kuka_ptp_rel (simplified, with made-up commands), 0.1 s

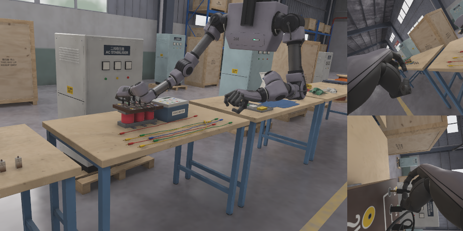R joints 26 18 32 -59 -67 65, 446 -629 165, -49 -58 -65, 57 -78 27, 1, tips 14 34 109, 21 54 110, 5 45 62, -12 43 55, -28 40 51. L joints -3 13 113 63 -51 -45, 510 172 283, 42 -43 -80, -61 52 -60, 10, tips 16 -29 108, 22 -63 109, 5 -44 74, -11 -40 66, -27 -38 59. Torso joints 710. Base. Camera 1579 744 552, -74 -62 -26, -65 76 7

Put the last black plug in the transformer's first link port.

R: PTP_REL {A1 -0.05, A2 0.09, A3 0.00, A4 0.06, A5 0.08, A6 0.00}
R: GRIP(0.0)
